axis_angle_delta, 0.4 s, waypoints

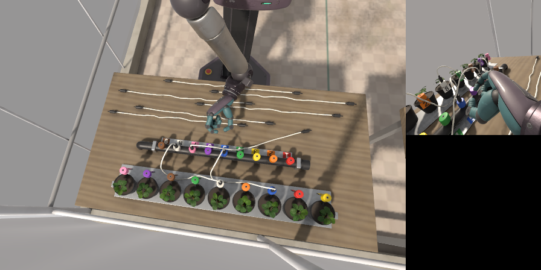R 595 -18 99, 83 23 -50, 38 -90 21, 10, tips 17 30 107, 18 65 107, 7 44 74, -10 41 66, -22 39 60. Base. Camera 867 10 909, -30 -11 -95, -14 99 -7

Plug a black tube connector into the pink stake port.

position: -2.0 9.8 -1.4; rotation: -0.35 0.32 0.88 30.1; gripper: 1.0; thumb: 0.0 0.0 -0.1; index: 0.0 0.0 0.0; middle: 0.0 0.0 0.0; ring: 0.0 0.0 0.0; little: 0.0 0.0 0.0
base: 0.0 -0.1 0.0
